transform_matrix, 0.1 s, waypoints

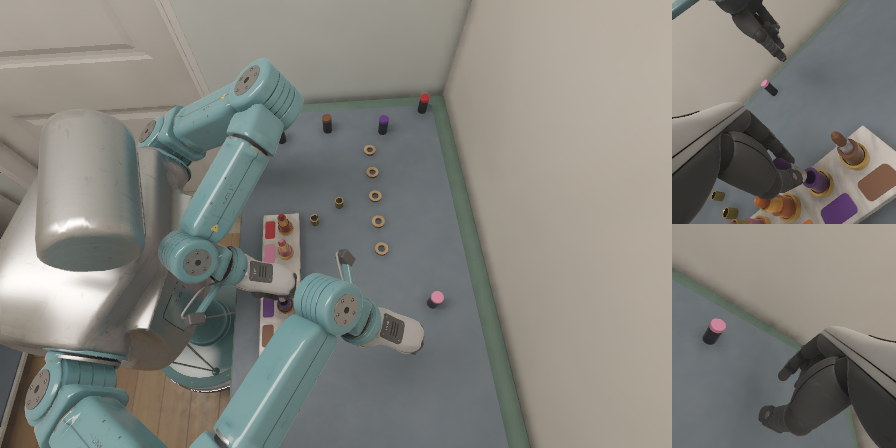R 618 -96 135, 0 0 -100, 99 -17 0, 22, tips 15 21 124, 16 73 125, 6 43 74. L 404 -35 104, 1 0 -100, -98 -17 -1, 1, tips 15 -35 124, 16 -58 126, 6 -45 63. Base. Camera 551 -204 799, -8 43 -90, 99 12 -3
right matrix: 0.168 0.986 -0.003 0.618 0.986 -0.168 -0.004 -0.096 -0.005 -0.003 -1.000 0.135; gripper: 0.022; thumb: 0.015 0.021 0.124; index: 0.016 0.073 0.125; middle: 0.006 0.043 0.074
left matrix: 0.174 -0.985 0.006 0.404 -0.985 -0.174 -0.001 -0.035 0.002 -0.006 -1.000 0.104; gripper: 0.001; thumb: 0.015 -0.035 0.124; index: 0.016 -0.058 0.126; middle: 0.006 -0.045 0.063
base: 0.000 0.000 0.000

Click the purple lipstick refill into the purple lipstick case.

right matrix: 0.175 0.985 -0.005 0.618 0.985 -0.175 -0.002 -0.097 -0.003 -0.004 -1.000 0.136; gripper: 0.023; thumb: 0.016 0.020 0.124; index: 0.015 0.073 0.125; middle: 0.006 0.044 0.074
left matrix: 0.174 -0.985 0.005 0.404 -0.985 -0.174 -0.004 -0.036 0.005 -0.004 -1.000 0.102; gripper: 0.000; thumb: 0.017 -0.052 0.118; index: 0.018 -0.041 0.120
